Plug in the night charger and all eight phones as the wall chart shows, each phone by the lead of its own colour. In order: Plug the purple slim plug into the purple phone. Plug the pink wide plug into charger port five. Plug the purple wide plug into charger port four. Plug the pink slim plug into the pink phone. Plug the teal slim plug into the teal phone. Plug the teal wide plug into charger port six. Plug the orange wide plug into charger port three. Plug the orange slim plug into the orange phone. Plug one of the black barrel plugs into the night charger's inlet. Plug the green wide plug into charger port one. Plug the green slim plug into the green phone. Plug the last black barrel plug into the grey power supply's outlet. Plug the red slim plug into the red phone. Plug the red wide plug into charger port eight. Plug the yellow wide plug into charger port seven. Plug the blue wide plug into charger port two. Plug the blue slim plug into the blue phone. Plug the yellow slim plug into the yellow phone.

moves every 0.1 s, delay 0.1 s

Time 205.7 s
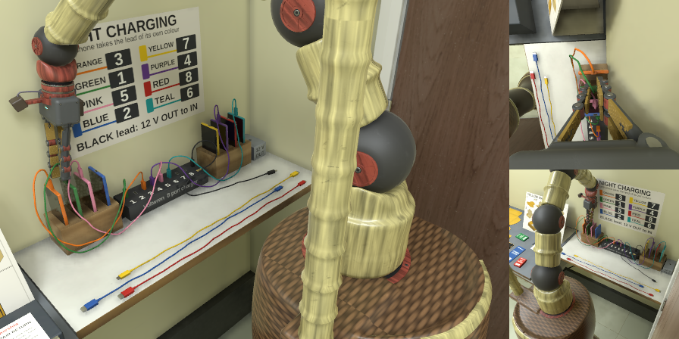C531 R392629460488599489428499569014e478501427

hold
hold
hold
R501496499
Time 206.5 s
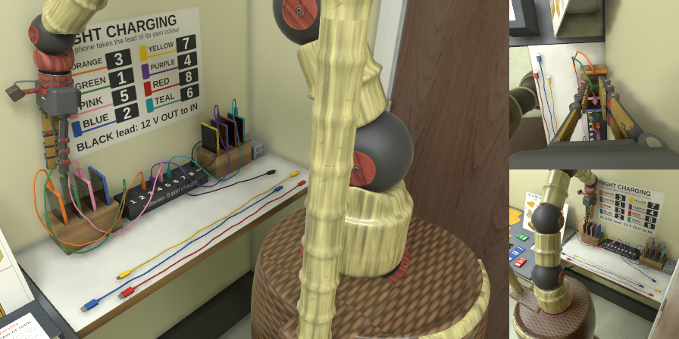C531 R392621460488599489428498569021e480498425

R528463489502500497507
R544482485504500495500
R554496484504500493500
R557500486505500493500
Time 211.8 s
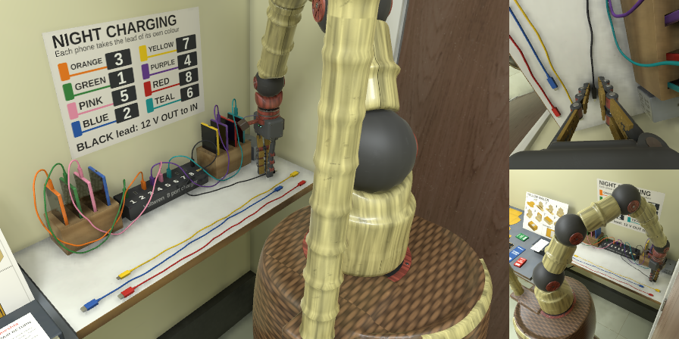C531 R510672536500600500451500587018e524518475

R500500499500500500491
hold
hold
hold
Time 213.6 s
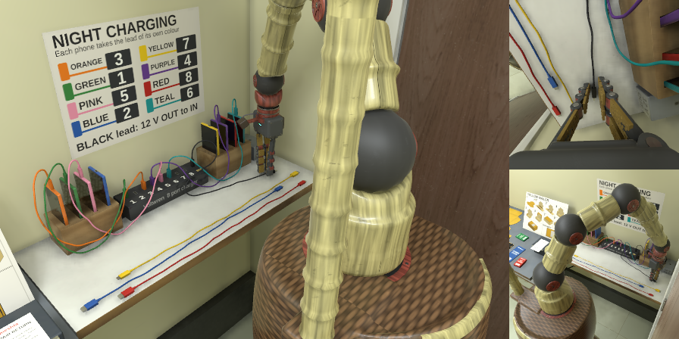C531 R510670536500600500451500587017e525516474

R513484506
R512486505
R508491503
hold
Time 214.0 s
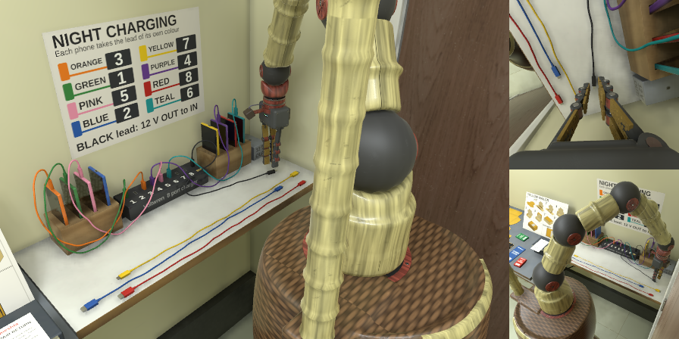C531 R514664538500600500451500587018e528513473

hold
hold
hold
hold
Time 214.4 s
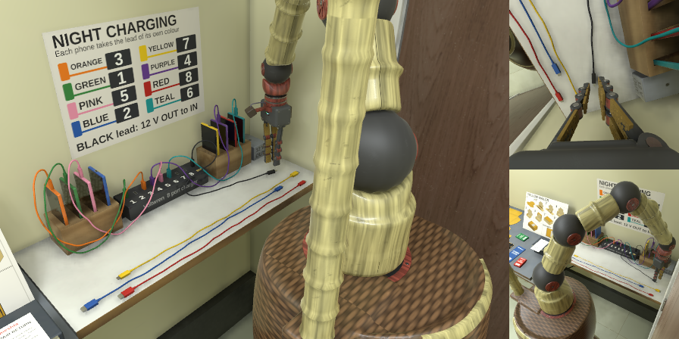C531 R515663539500600500451500587017e528513473

R500497498
hold
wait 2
R494504496501502500500
R488510493501503500500
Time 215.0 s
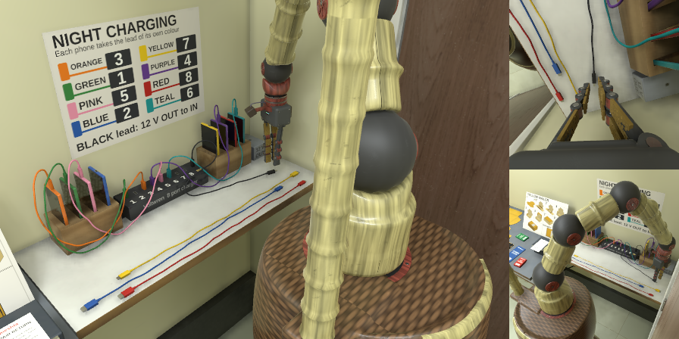C531 R515663538500600500451500587018e528513472

R486513491500503500500
R489512493500503500500
R495511496
R499510498
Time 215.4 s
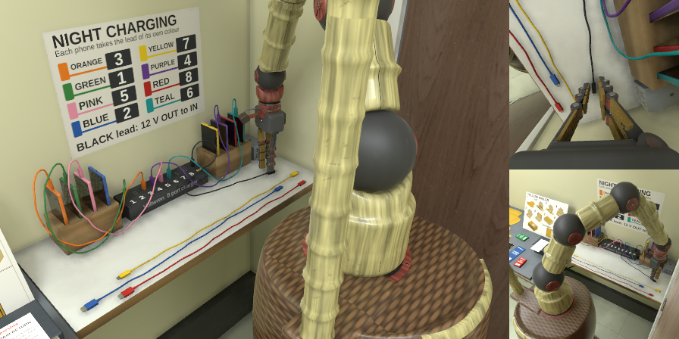C531 R510668536500600500455500589017e525515473

R500507499
R500505499
hold
R500501499
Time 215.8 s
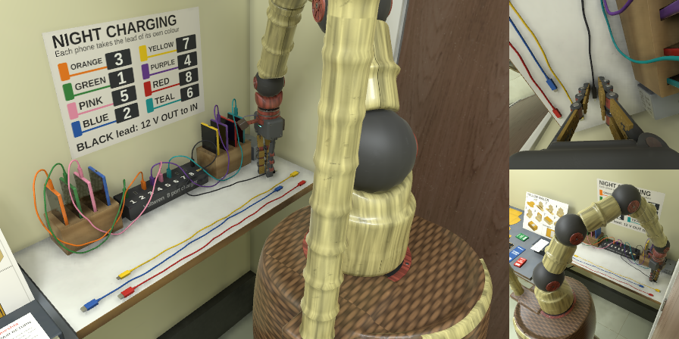C531 R510672536500600500455500590017e524518475

R500501499500500500491
hold
hold
R500501499501500500500
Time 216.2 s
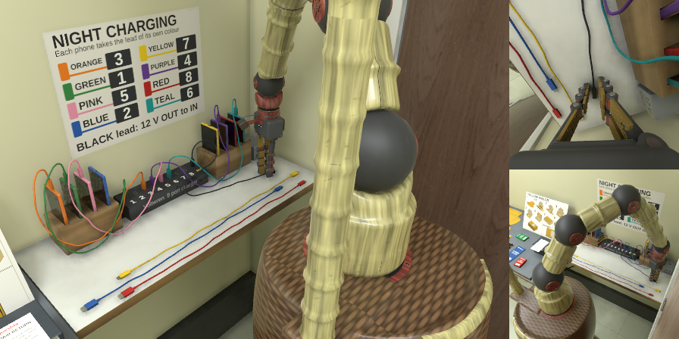C531 R510672536500600500455500589017e524518475

hold
hold
hold
hold
R496486495
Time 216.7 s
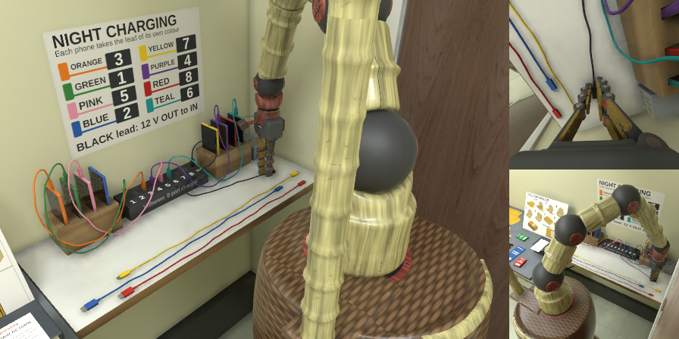C531 R510672536500600500455500590009e524518475

R492471491
R487455487
R484451483500499500500
R476452480498496503500
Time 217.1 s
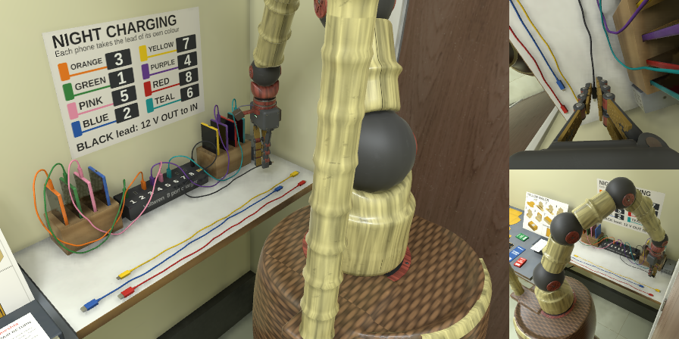C531 R506660532500600501455499589009e524511469

R468459477495492505500
R461467475494489507500
R457473473494487508500
R455475472493486508500
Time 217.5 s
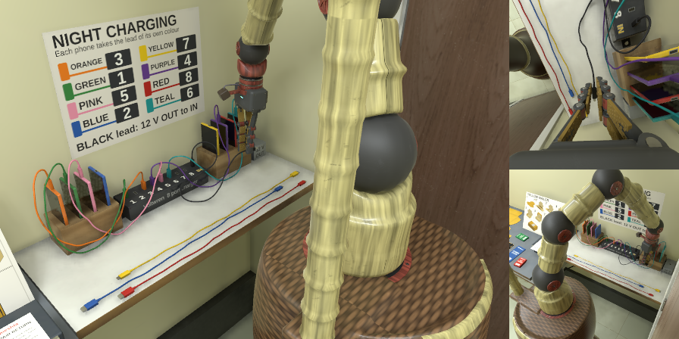C531 R493645523494600496445500584009e522500459

R455475473493486508500
R454478481492487510500
R454482492491489511500
R457488509490493512500
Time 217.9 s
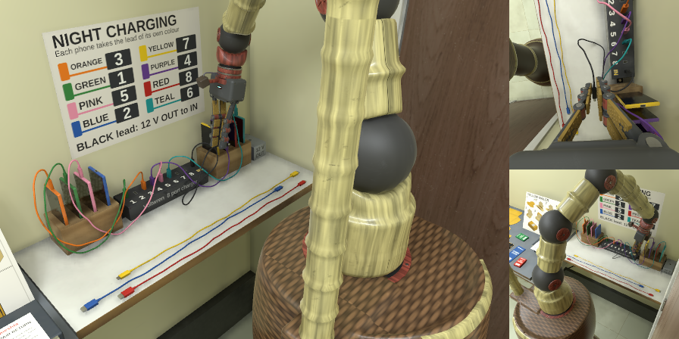C531 R474636515484597484431500572009e517497454

R462494523489497512500
R468499532488500512500
R476500535489500511500
R492500531493500508500
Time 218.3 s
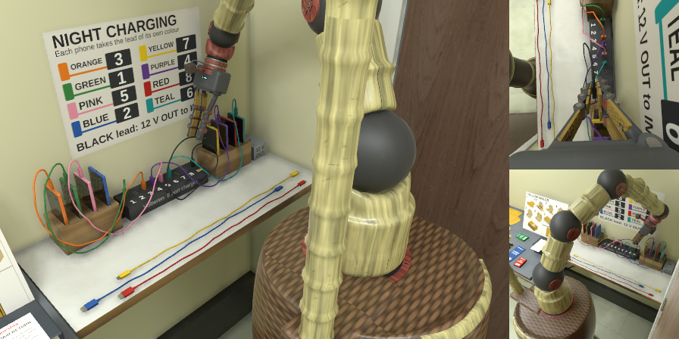C531 R459634524471591469428501569009e513507465

R507498525
R513496516
R510494509
R505493505
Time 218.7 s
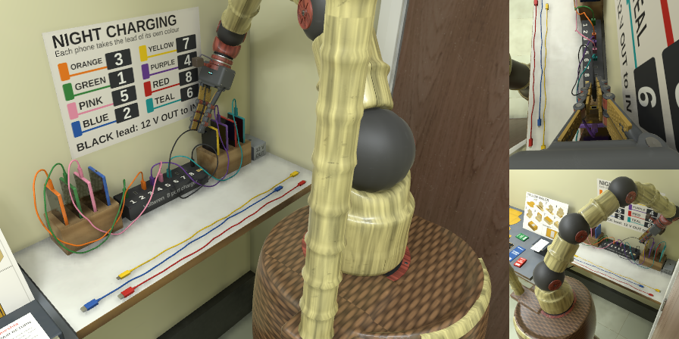C531 R461634534467588465428500569009e514515474

R503492504501501499500
R503491503505500496500
R503489502509500492500
R503491500512500489500
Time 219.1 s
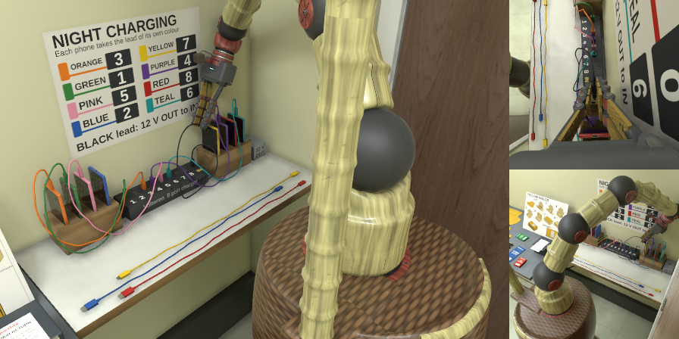C531 R462632536469590469428499569010e515514474

R502493500513500487500
R502495500514500486500
R501496501514500486500
R501497500514500486500
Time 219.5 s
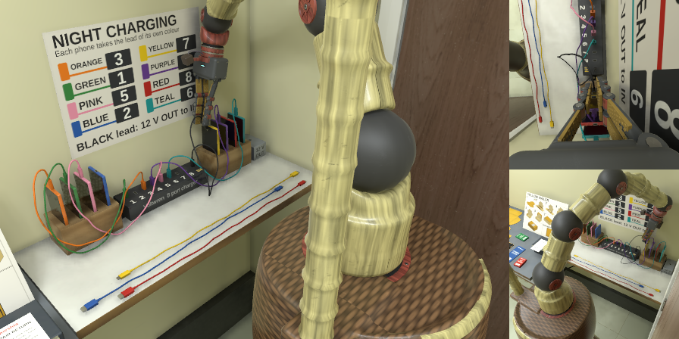C531 R463630536486598486428500569010e511506466

R501498500514500486500
R501498500514500487500
R501499499513500488500
R500498499509500492500
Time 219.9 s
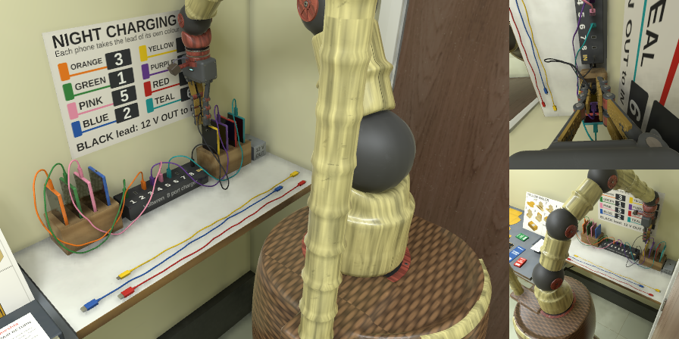C531 R463630536504600505428500569010e506502458

Re490499503
hold
R502499500
hold
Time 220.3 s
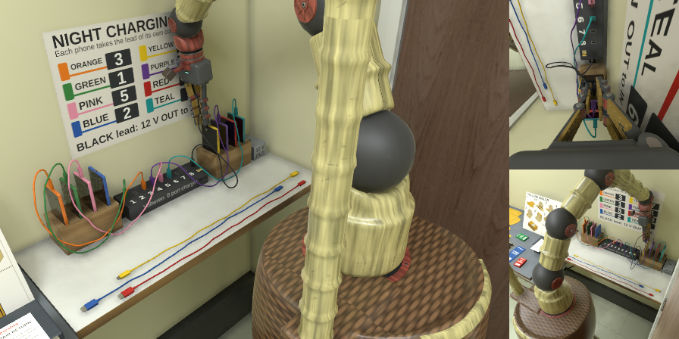C531 R463630536509599510428500569009e504501456

hold
R499489496500500500495
R496478494500500500495
R496462495500500500495
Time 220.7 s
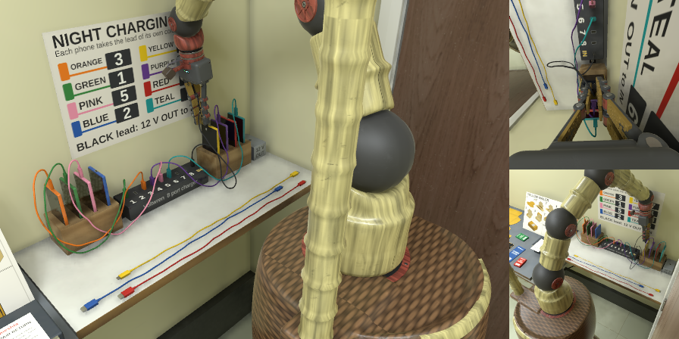C531 R463628536509599510428499569009e504501455

R501454495
R510453491499500501500
R522461484498500502500
R534477475497500503500
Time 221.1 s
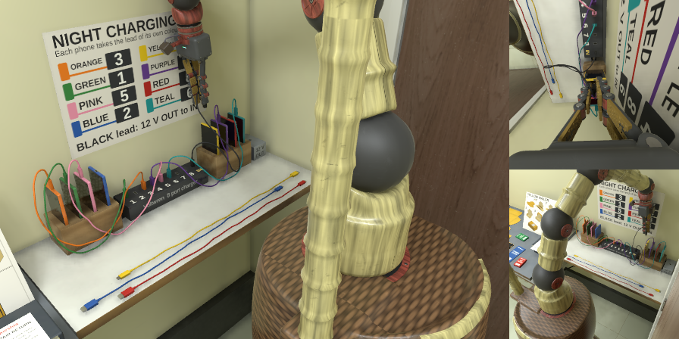C531 R464611533508599510428499569009e508493449

R544491470496500504500
R549501470495500505500
R551504477495500505500
R550512494496500503500
